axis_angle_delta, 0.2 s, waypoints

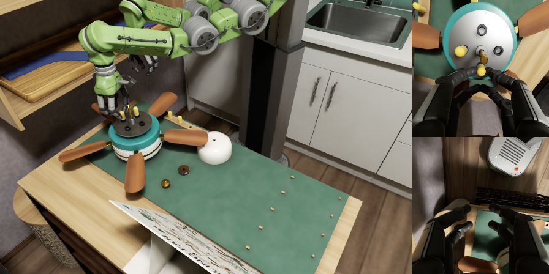R 462 -156 138, 0 0 -100, -45 89 0, 31, tips 18 -24 146, 18 23 146, -18 23 146, -18 -23 146. L 682 72 168, 4 1 -100, 80 61 4, 11, tips 18 14 147, 18 -13 146, -18 -5 145, -18 6 145. Base. Camera 888 878 786, -41 -59 -69, -81 59 -3

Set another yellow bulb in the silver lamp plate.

right position: 0.0 0.0 0.0; gripper: 3.1; thumb: 0.0 0.0 0.0; index: 0.0 0.0 0.0; middle: 0.0 0.0 0.0; ring: 0.0 0.0 0.0
left position: 0.0 0.0 -0.1; gripper: 1.4; thumb: 0.0 0.2 0.0; index: 0.0 -0.2 0.0; middle: 0.0 -0.2 0.0; ring: 0.0 0.2 0.0
base: 0.0 0.0 0.0
